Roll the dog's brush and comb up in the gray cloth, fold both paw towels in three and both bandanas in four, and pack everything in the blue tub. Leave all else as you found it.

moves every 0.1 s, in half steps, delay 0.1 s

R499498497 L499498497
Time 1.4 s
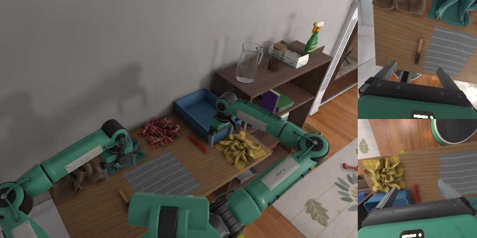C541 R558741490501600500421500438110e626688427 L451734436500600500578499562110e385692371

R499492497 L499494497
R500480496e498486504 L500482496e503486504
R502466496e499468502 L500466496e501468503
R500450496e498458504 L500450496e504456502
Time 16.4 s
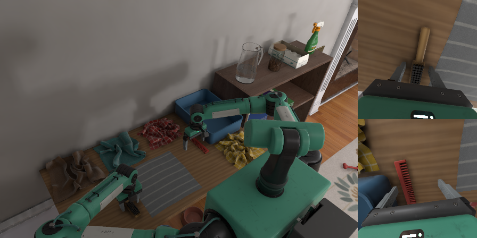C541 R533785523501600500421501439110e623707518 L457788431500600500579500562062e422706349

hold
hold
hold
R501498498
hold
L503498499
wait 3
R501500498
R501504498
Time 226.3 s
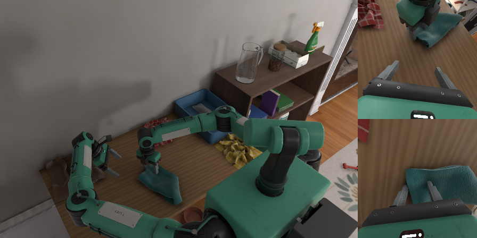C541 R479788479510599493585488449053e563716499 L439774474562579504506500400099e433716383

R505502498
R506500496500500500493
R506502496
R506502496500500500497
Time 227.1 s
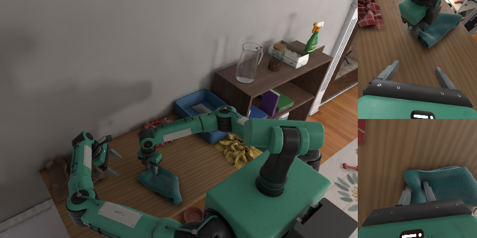C541 R480789479511599494585488449033e564717499 L439774474562579504506500400099e433716383

R509502496
R509504496502500501495
R509504496
R506504496499500502496
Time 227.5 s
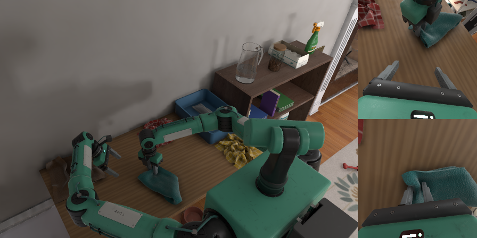C541 R481789478511599494585488449025e565717500 L439774474562579504506500400099e433716383

R509504496
R509504496500500500494
R509504496
R506504496500500500495
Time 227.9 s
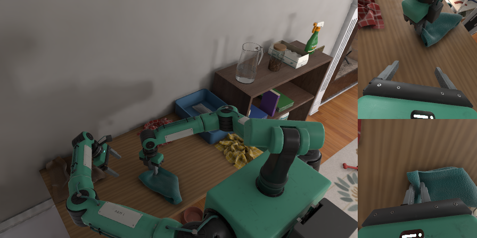C541 R482789478510599494585488449016e566717500 L439774474562579504506500400099e433716383

R509504496
R509504496500500500494
R509504496
R509504496
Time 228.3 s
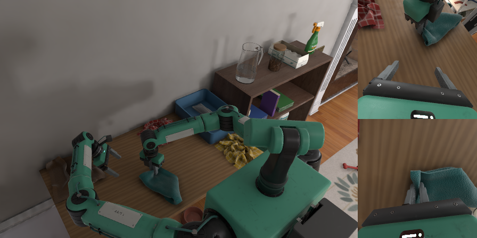C541 R483789477510599494585488449012e566717501 L439774474562579504506500400099e433716383

R509504496
R509504496500500500494
hold
R505506498500500500495
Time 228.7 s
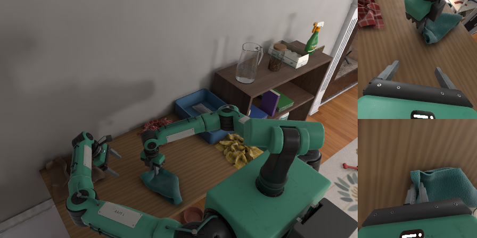C541 R484789477510599494586488450009e567717501 L439774474562579504506500400099e433716383

R505504498498500499495
hold
hold
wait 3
R505500498502502501500 L501496498
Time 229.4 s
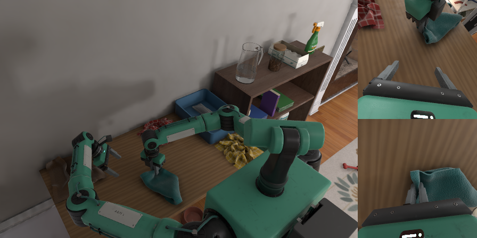C541 R484788477510599493586488450009e567717501 L439774474562579504506500400099e433716383

R505492498 L498494495501498498500
R506482496504502502500 L494490490502496496500
R507472495503504504500 L490488488500494496500
R507464495503504504500 L491486486500494496500
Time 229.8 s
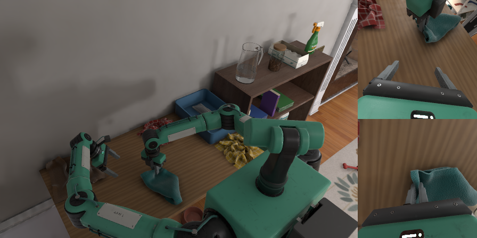C541 R484786476509599495585490449009e568716502 L438773472563578506508501400099e432716381

R508460497503504504500 L492486485500494496500
R509460496503504504500 L492484485500494496500
R509460496503506504500 L492484485500494496500e495496493
R511458497503510504500 L492482485501494494500e495494488
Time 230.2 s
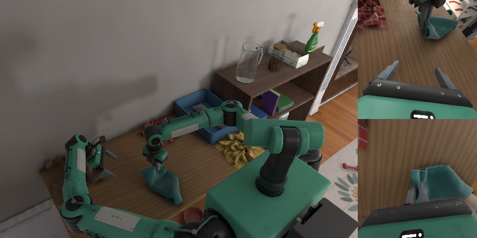C541 R486778475506600497584493446009e570712504 L436771470565575508512500401099e430716378

R512458495503514504500 L492480485502492492500
R515456492504518502500 L493476483503492490500
R517452493504520502500 L492474480504492488500
R521448495501522503500e517474511 L492472480505492487500
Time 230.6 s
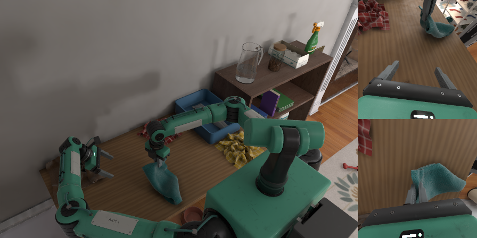C541 R488769474504600499578496437009e572708506 L434766466569571513518501402099e428715372

R523448494501524503500e519472512 L495470479505492487500
R522448496501524503500 L497468480504492488500
R522452496502524501500 L495470479504492488500
R519450498502524501500 L496472482505492487500
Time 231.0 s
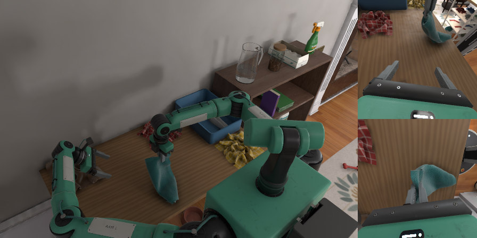C541 R492759474502600499566498425008e576702509 L432761462574564520524502403099e426715365

R517454502504524502500 L498476483505492487500
R517458506502524501500 L497480485503492490500
R514460507499524502500 L498482486502494492500
R514462507499524502500 L500482487501496494500
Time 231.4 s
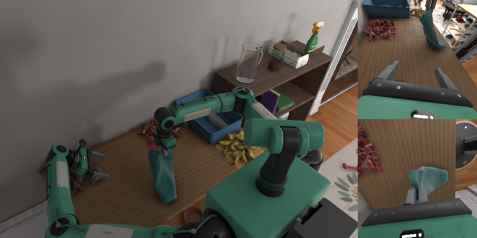C541 R495749474501600500552500415008e579698510 L430756459578557526530503405099e425716359

R514462507500524500500 L500484487501496494500
R514462507500524500500 L500484487501496494500
R512464506500524500500e508478502 L500484487503496495500e497494489
R513466509500524500500 L499484488503498495500
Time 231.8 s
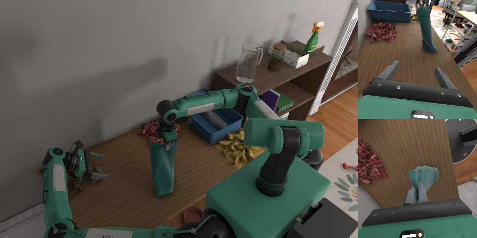C541 R497742476500600500537500407008e582694511 L430753456580553529533502406099e424716355

R512466511500524500500 L499484488501498494500
R512466511500526500500 L499486488501496494500
R512468511500526500500 L499488488501496494500
R512468511500524500500 L502488487501498494500
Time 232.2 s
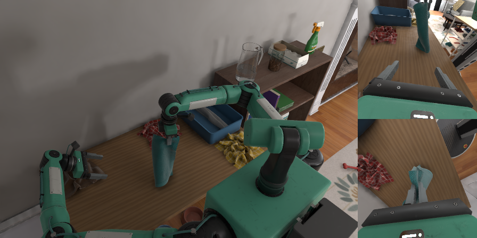C541 R499735478500600500520500402008e584690512 L429751454581549532535502406099e423715352

R511470513500524500500 L503488490500498496500
R511470514500524500500 L503490490500496496500
R511472514500524500500 L503492490501496494500
R511474514500524500500 L502494492501496494500
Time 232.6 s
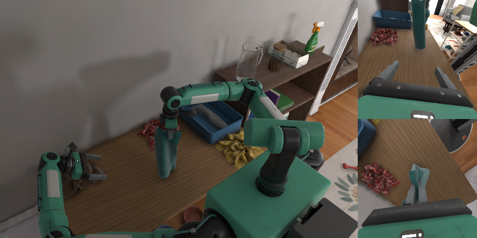C541 R501729481501600500503500400008e586687512 L429749451582546534537501407099e423716349

R510476516499522502500 L505492496501496494500
R509482514499518502500 L505494496
R507488508500512500500
L504498497
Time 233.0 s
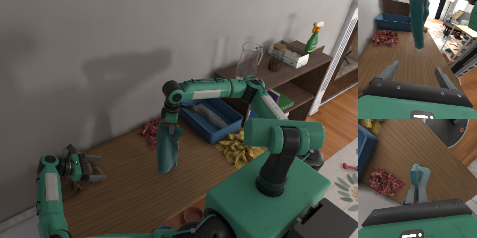C541 R502725484500600500490500401008e588685513 L429748450583543536539500408099e423717346

R502498501502502501500
hold
hold
hold
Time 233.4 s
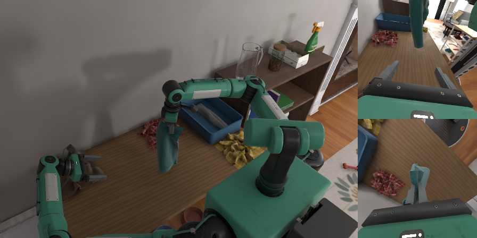C541 R502725484500600501488501401008e588684513 L429748450583543536539500408099e423717346

hold
hold
hold
hold
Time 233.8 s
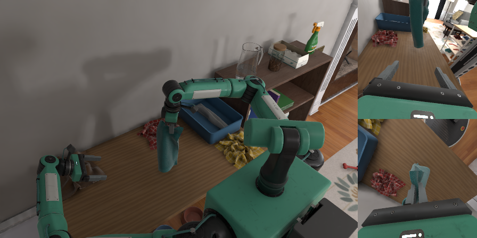C541 R502725484500600501488501401008e589684513 L429748450583543536539500408099e423717346

hold
hold
hold
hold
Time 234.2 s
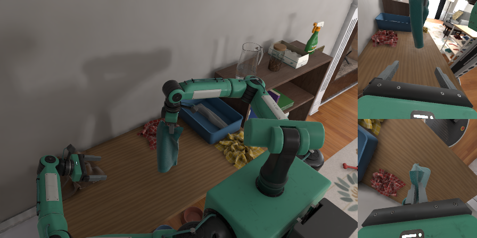C541 R502725484500600501488501401008e589684513 L429748450583543536539500408099e423717346

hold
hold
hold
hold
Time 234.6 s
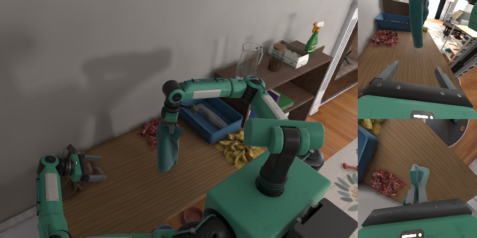C541 R502725484500600501488501401008e589684513 L429748450583543536539500408099e423717346

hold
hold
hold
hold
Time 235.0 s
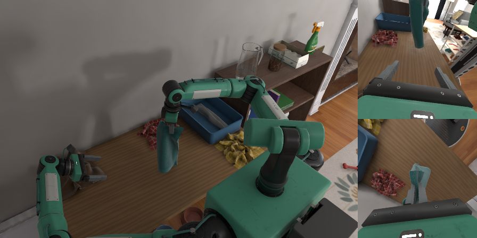C541 R502725484500600501488501401008e588684513 L429748450583543536539500408099e423717346

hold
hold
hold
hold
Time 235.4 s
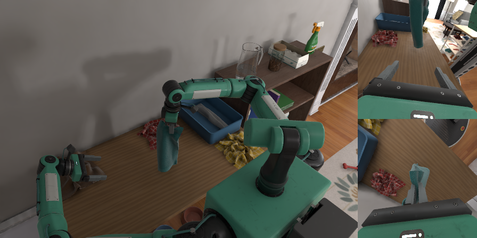C541 R502725484500600501488501401008e588684513 L429748450583543536539500408099e423717346

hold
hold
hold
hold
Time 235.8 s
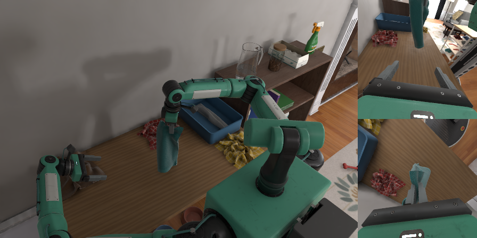C541 R502725484500600501488501401008e588684513 L429748450583543536539500408099e423717346

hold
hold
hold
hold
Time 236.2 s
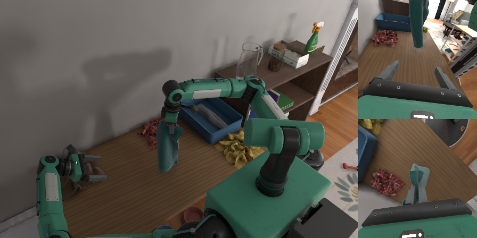C541 R502725484500600501488501401008e589684513 L429748450583543536539500408099e423717346

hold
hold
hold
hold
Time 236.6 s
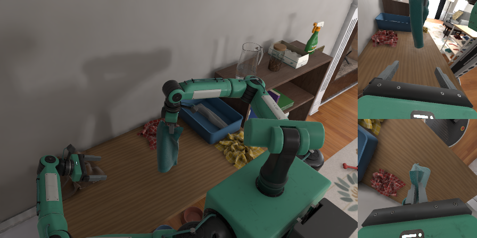C541 R502725484500600501488501401008e589684513 L429748450583543536539500408099e423717346

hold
R504490505499508502500 L500498500499498502500
R507480513501516503500 L498500499497498505496
R512468524502526505500e517478502 L496500498497498510500
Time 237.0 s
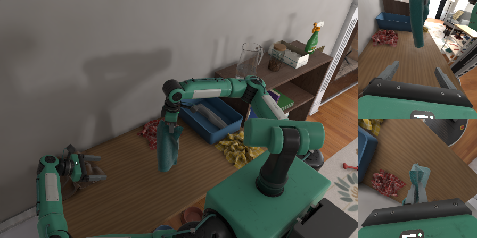C541 R502723485500600501485500401008e589684513 L429748450582544536540500408099e423717346

R515460532504534506500 L494502499495496513500
R517456536504538509500 L492502498493496514500
R517458538504538509500 L492502498493496514493
R517462540504538509500 L492504498493496514500
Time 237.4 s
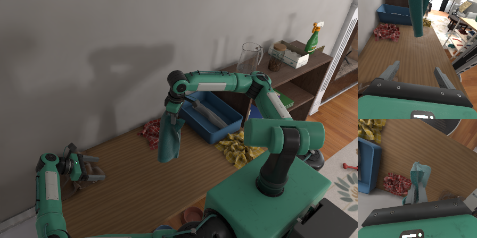C541 R504715492495600504462502407008e594679514 L427749450577552536542500409089e423714345

R517464542504538506500 L492504498494496517500
R518468543504538506500 L492502498494496517500
R518472543504536509500 L491502495493494514493
R519478546504536509500 L490502497493494514500
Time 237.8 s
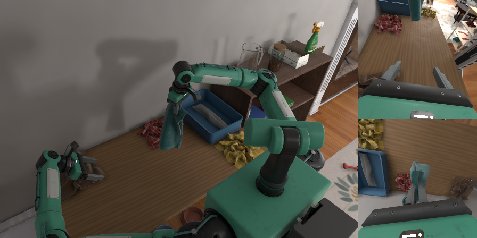C541 R507709501492599508439502421008e599676515 L424750450570562535545500411082e422712344

R521484547504538509500 L490502497493496514496e498480504
R520490549503538508500 L493502496493498514500
R521494551502536510500 L491502495494496512496
R521496551501536512500e528500503 L491502495494496512500
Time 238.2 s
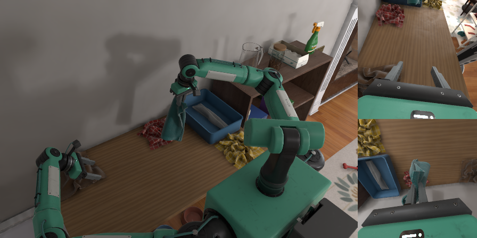C541 R511706512489598513420499440008e605676515 L422751449562571533548500412073e422708343

R524496555500536513500 L491502495495498511496
R524496558500536513500 L493500496495498511500
R527498561500538513500 L493502496494496512496
R526498563498538513500 L493500496494496512500
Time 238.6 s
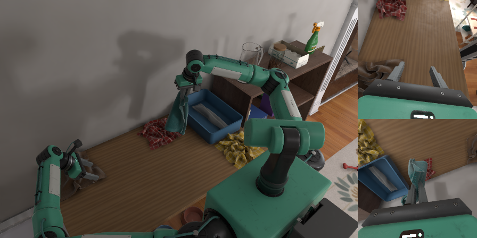C541 R514706522484597516409492459008e613676516 L420752448557576532550500413069e421706343

R528498564498536513500 L492500494495498511497
R527496566500536513500 L489500495495498511500
R527496566501536512500 L489502495495498511496
R527496566501536512500e521502499 L492502494495496511500
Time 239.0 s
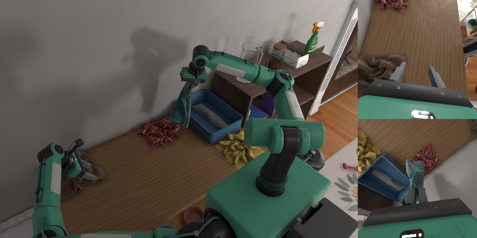C541 R520706538480596520402482488008e619679517 L417753447548582529552500414058e421704343

R525498565500536513500 L492500494495496511496
R523496564500536513500 L489500495495498511500
R522496563500536513500 L489500495492498512496
R520498562500536513500 L489502495492496512500
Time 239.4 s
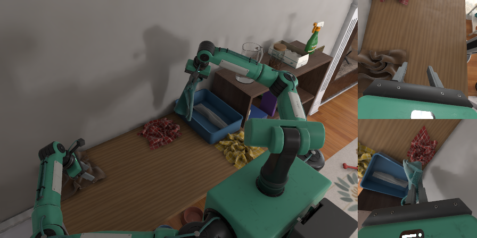C541 R525705552478594525404474513008e623680517 L415753446542587526554500416050e421703343

R519498559500536513500 L489502495494496512495
R515498557499536515500 L486502493492496516500
R515500559498534517500 L484502492487496520494
R513506563497534519500e495506502 L481504493484494523500
